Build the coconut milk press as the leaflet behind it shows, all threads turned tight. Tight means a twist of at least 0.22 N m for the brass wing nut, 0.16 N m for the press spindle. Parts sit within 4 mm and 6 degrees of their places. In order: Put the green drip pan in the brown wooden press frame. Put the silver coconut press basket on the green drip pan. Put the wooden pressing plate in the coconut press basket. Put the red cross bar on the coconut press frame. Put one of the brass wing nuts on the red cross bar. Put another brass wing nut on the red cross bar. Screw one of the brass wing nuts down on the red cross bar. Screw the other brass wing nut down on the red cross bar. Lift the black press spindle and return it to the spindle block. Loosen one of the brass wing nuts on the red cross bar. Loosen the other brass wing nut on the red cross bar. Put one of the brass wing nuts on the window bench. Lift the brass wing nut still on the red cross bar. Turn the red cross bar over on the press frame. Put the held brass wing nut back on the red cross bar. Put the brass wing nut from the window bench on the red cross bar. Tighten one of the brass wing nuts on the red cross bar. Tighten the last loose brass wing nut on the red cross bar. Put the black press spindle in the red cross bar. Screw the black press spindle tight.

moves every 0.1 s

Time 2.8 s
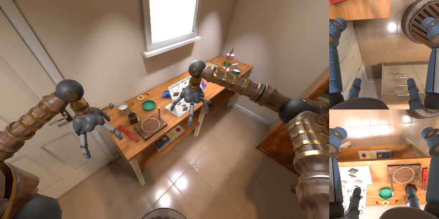C545 R537642391500600500401500512195t500390679i609500679m500609679r391500679e619583326 L413639343500600500599500488196t500610679i610500679m500390679r390500679e340610282

R501499499 L501499499
B502499503
B506495509
B512490518
B518486527
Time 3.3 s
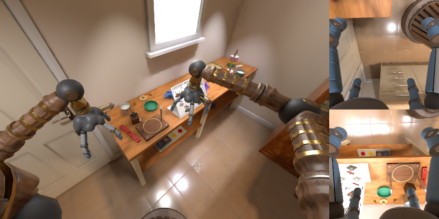C545 R538642391500600500401500512195t500390679i609500679m500609679r391500679e620583325 L414638344500600500599500488196t500610679i610500679m500390679r390500679e341610284

R503501500 B524482536
B529477544
B534474551
L501499498 B538472556
B542470561
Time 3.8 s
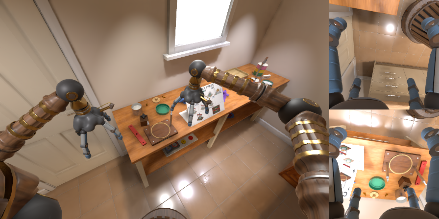C545 R537642391500600500401500512195t500390679i609500679m500609679r391500679e619583322 L413638343500600500599500488196t500610679i610500679m500390679r390500679e339610284

B545468566
B546466569
B547466570
B548466571
B548466570
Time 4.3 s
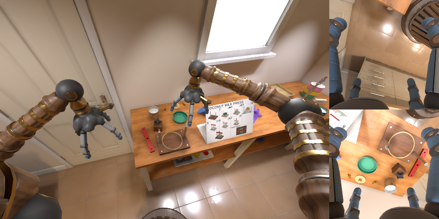C545 R537642391500600500401500512195t500390679i609500679m500609679r391500679e619583321 L413638343500600500599500488196t500610679i610500679m500390679r390500679e339610284

B546466568
B544468565
B541470561
B537473556
B533476550
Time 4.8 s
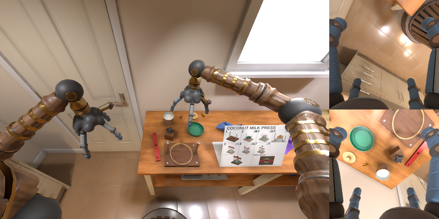C545 R537643390500600500401500512195t500390679i609500679m500609679r391500679e619583322 L413638342500600500599500488196t500610679i610500679m500390679r390500679e339610283

B528479542
B523482534
B517486526
B511491518
B505496509
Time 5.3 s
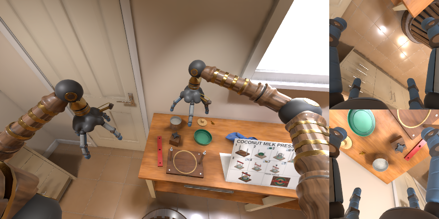C545 R537643390500600500401500512195t500390679i609500679m500609679r391500679e619583325 L413638342500600500599500488196t500610679i610500679m500390679r390500679e339610281

hold
hold
hold
hold
hold
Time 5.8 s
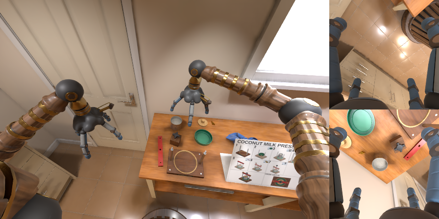C545 R538642391500600500401500512195t500390679i609500679m500609679r391500679e619583327 L413639343500600500599500488196t500610679i610500679m500390679r390500679e340610282

hold
hold
hold
R506507498500502500500t500501500i499500500m500499500r501500500
R513517498500505500500t500507500i494500500m500494500r506500500
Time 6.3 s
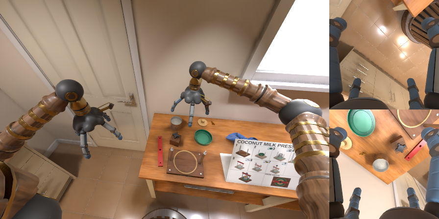C545 R539645391500600500401500515195t500391679i609500679m500609679r391500679e620584326 L413639343500600500599500488196t500610679i610500679m500390679r390500679e340610282

R522529498500509500500t500512500i488500500m500488500r512500500
R528539498500512500500t500505501i495500501m500495501r505500501e514522485
R533547497501514500500t500513503i479500504m500479504r521500504e516526481
R536551497501515500500t500499499i498500499m500498499r502500499e516528479
R536553497500513500500e514529478
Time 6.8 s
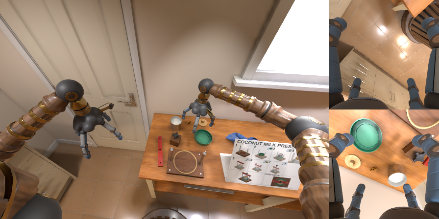C545 R556670390500600500408500539169t500403680i592500681m500592681r408500681e628596316 L413639343500600500599500488196t500610679i610500679m500390679r390500679e340610282

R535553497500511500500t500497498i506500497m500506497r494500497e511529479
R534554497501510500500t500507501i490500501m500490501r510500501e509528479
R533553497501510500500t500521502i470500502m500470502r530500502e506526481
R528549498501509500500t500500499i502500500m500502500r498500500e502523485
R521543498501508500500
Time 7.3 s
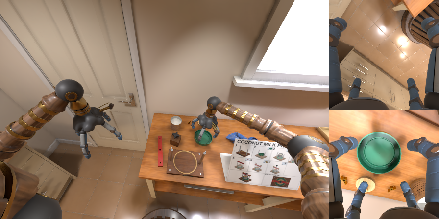C545 R573699389499600500417500555153t500411680i583500681m500583681r417500681e632611305 L413638343500600500599500488196t500610679i610500679m500390679r390500679e340610282

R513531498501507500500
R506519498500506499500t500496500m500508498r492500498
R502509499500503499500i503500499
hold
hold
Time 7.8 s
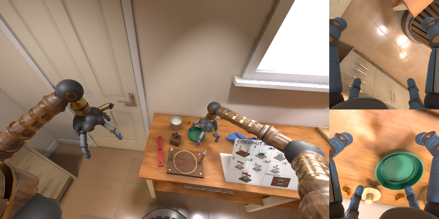C545 R575707389500600500421500561175t500403679i597500679m500597679r403500679e631617303 L413639343500600500599500488196t500610679i610500679m500390679r390500679e340610282

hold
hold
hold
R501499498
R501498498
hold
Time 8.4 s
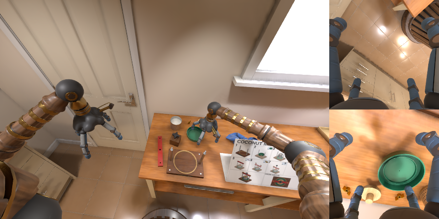C545 R575707388500600500420500561175t500403679i597500679m500597679r403500679e632617302 L413638343500600500599500488196t500610679i610500679m500390679r390500679e340610282

hold
hold
R497494501500504500500
R492488504500507500500
R482484509500510500500
R474485514501512500500
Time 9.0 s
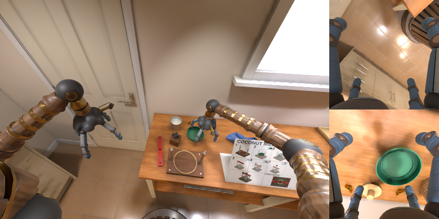C545 R571702391500600500427500568175t500403679i597500679m500597679r403500679e629616306 L413638343500600500599500488196t500610679i610500679m500390679r390500679e340610282

R474497514500512500500e477500521
R478510513500510500500e477503518
R487515507501506500500
R496513501501503500500
R500506499
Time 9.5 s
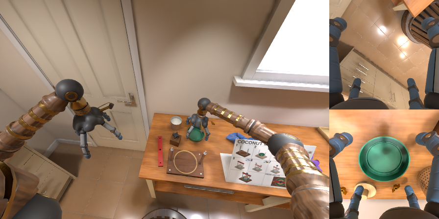C545 R561706397500600500439500579175t500403679i597500679m500597679r403500679e621618312 L413638343500600500599500488196t500610679i610500679m500390679r390500679e340610282

R501501499
hold
hold
R501507499500501501500t500504500i497500500m500497500r503500500
R501515500t500510500i492500500m500491500r509500500
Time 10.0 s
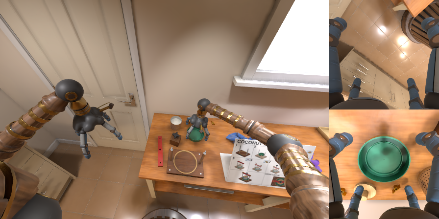C545 R561708397500600500439500579173t500403679i597500679m500596679r404500679e620619312 L413638343500600500599500488196t500610679i610500679m500390679r390500679e340610282

R501517500t500513500i488500500m500488500r512500500
R501515499500500500500t500509500i488500500m500488500r512500500
R501511499t500505500i488500500m500488500r512500500
R500507499t500503500i488500500m500488500r512500500
R501503498t500504500i489500500m500489500r511500500
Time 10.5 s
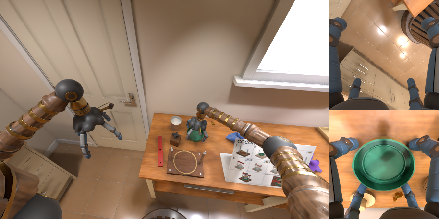C545 R561715397499600500439500580143t500416679i580500679m500579679r421500679e617623311 L413638343500600500599500488196t500610679i610500679m500390679r390500679e340610282

Rt500506500i495500500m500495500r505500500
Rt500508500i501500500m500501500r499500500
Rt500499500i499500500m500499500r501500500
Rt500502500i489500500m500489500r511500500
Rt500508500i479500499m500478499r521500499
Rt500515499i473500497m500474497r527500497
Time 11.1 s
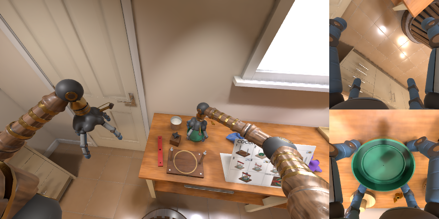C545 R561716397500600500439500580133t500421679i576499679m500573679r424499679e617623311 L413638343500600500599500488196t500610679i610500679m500390679r390500679e340610282

Ri474501497r526501497
R501498499m500477497
R500491499
R500481498e503490504
R497472494500499500500e507486504
R493465488
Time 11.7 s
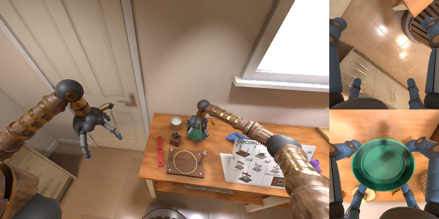C545 R560707395500600500439500579132t500421679i576499679m500573679r424499679e620619311 L413638343500600500599500488196t500610679i610500679m500390679r390500679e340610282

R488457480500499500500
R483452474
R480450469e510484501
R478451466e508484502
R478453463e505488502
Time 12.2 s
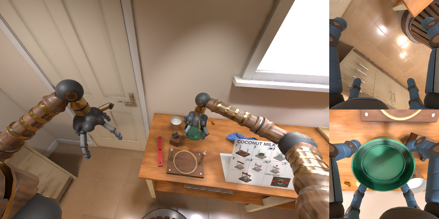C545 R549681380500600501438499579132t500421679i576499679m500573679r424499679e627613310 L413639343500600500599500488196t500610679i610500679m500390679r390500679e340610282

R477457460e504491502
R476463455e502494502
R476471452e501495502
R479487452e503487504
R483505454e503493501
